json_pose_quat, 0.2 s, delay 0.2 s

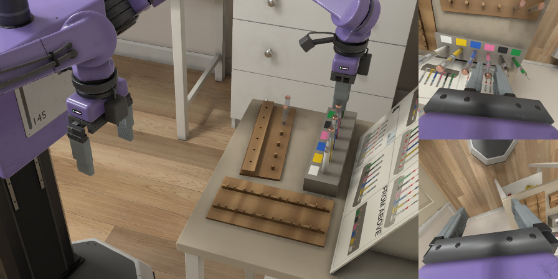R 333 -99 236, 0 0 -100, 0 100 0, 94. L 578 378 141, 0 0 -100, -20 98 0, 26. Base. Camera 874 -639 856, -41 66 -63, 85 52 -1
{"right": {"position": [0.333, -0.099, 0.236], "rotation": [0.000, 0.000, -1.000, 0.000], "gripper": 0.094}, "left": {"position": [0.578, 0.378, 0.141], "rotation": [0.002, -0.102, 0.995, 0.001], "gripper": 0.026}, "base": [0.000, 0.000, 0.000]}

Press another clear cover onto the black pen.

{"left": {"position": [0.577, 0.378, 0.151]}}
